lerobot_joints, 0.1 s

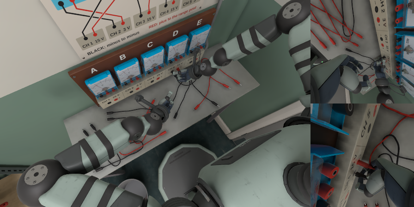R joints 105 25 30 105 3 18 98, 540 -88 57, 59 75 -30, 0 -37 -93, 1, tips 12 29 90, 15 48 91, 6 37 56, -8 34 50. L joints 92 49 66 136 21 28 90, 411 12 167, 48 -88 -6, -1 -8 100, 11, tips 14 -23 90, 15 -56 91, 5 -36 63, -9 -34 55. Torso joints 761. Base. Camera 194 201 762, 33 -18 -93, -49 -87 -1
{"right_j1.pos": 105.3, "right_j2.pos": 24.9, "right_j3.pos": 29.6, "right_j4.pos": 104.9, "right_j5.pos": 3.3, "right_j6.pos": 18.3, "right_j7.pos": 98.0, "right_grip.pos": 2, "right_thumb_x.pos": 11.8, "right_thumb_y.pos": 28.8, "right_thumb_z.pos": 89.6, "right_index_x.pos": 15.4, "right_index_y.pos": 48.4, "right_index_z.pos": 91.4, "right_middle_x.pos": 5.7, "right_middle_y.pos": 36.8, "right_middle_z.pos": 55.6, "right_ring_x.pos": -8.5, "right_ring_y.pos": 34.4, "right_ring_z.pos": 50.1, "left_j1.pos": 91.9, "left_j2.pos": 49.4, "left_j3.pos": 65.9, "left_j4.pos": 135.6, "left_j5.pos": 20.8, "left_j6.pos": 28.2, "left_j7.pos": 90.1, "left_grip.pos": 13, "left_thumb_x.pos": 14.3, "left_thumb_y.pos": -22.8, "left_thumb_z.pos": 90.3, "left_index_x.pos": 14.5, "left_index_y.pos": -56.2, "left_index_z.pos": 91.3, "left_middle_x.pos": 5.2, "left_middle_y.pos": -36.1, "left_middle_z.pos": 62.7, "left_ring_x.pos": -8.7, "left_ring_y.pos": -34.0, "left_ring_z.pos": 55.4, "t1.pos": 760.9, "forward.pos": 0.0, "left.pos": 0.0, "turn_left.pos": 0.0}

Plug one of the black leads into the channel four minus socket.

{"right_j1.pos": 106.6, "right_j2.pos": 26.7, "right_j3.pos": 28.5, "right_j4.pos": 108.5, "right_j5.pos": 2.6, "right_j6.pos": 20.1, "right_j7.pos": 96.5, "right_grip.pos": 9, "right_thumb_x.pos": 14.8, "right_thumb_y.pos": 24.7, "right_thumb_z.pos": 90.6, "right_index_x.pos": 14.3, "right_index_y.pos": 54.5, "right_index_z.pos": 91.5, "right_middle_x.pos": 5.2, "right_middle_y.pos": 36.8, "right_middle_z.pos": 62.6, "right_ring_x.pos": -8.5, "right_ring_y.pos": 34.4, "right_ring_z.pos": 56.1, "left_j1.pos": 91.9, "left_j2.pos": 49.4, "left_j3.pos": 65.9, "left_j4.pos": 135.9, "left_j5.pos": 20.9, "left_j6.pos": 28.6, "left_j7.pos": 90.2, "left_grip.pos": 14, "left_thumb_x.pos": 14.3, "left_thumb_y.pos": -22.7, "left_thumb_z.pos": 90.4, "left_index_x.pos": 14.5, "left_index_y.pos": -56.3, "left_index_z.pos": 91.3, "left_middle_x.pos": 5.1, "left_middle_y.pos": -36.2, "left_middle_z.pos": 62.8, "left_ring_x.pos": -8.9, "left_ring_y.pos": -34.0, "left_ring_z.pos": 55.6, "t1.pos": 760.9, "forward.pos": 0.1, "left.pos": 0.0, "turn_left.pos": 0.0}
